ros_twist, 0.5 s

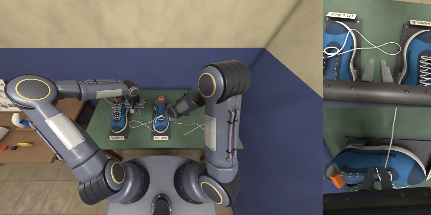R 464 -39 140, 43 23 -87, -90 0 -44, 14. L 440 156 201, 0 0 -100, 0 100 0, 13. Base. Head 0 54. Camera 46 1 803, 59 0 -81, 0 -100 0

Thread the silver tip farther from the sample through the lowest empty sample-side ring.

right_twist: {linear: {x: 0.019, y: 0.007, z: -0.029}, angular: {x: 0.00, y: 0.00, z: 0.05}}
right_gripper: {position: 0.014}
left_twist: {linear: {x: 0.005, y: -0.021, z: -0.008}, angular: {x: 0.26, y: -0.25, z: -0.88}}
left_gripper: {position: 0.013}
cmd_vel: {linear: {x: 0.000, y: 0.000}, angular: {z: 0.000}}
head: {pan: 0.00, tilt: 0.00}
